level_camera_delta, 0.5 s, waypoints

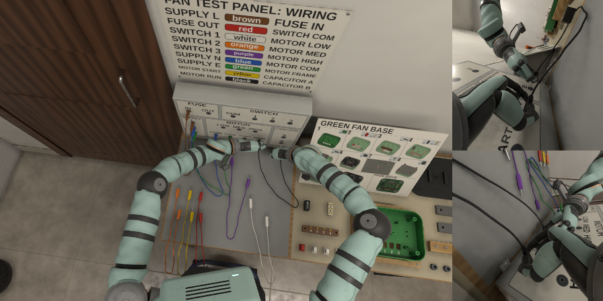R 211 1094 409, 22 85 47, -97 18 14, 1, tips 13 29 90, 15 47 92, 5 38 52. L 130 1091 438, 50 76 43, -86 50 12, 1, tips 16 -29 90, 16 -47 92, 6 -38 52. Base. Camera 1146, 0 93 36, 100 0 0

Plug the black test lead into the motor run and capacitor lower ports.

R504499506500500500499t501510496i502490494m500500500 L499500503500500500499t500481489i504519486m500500500 B500500500
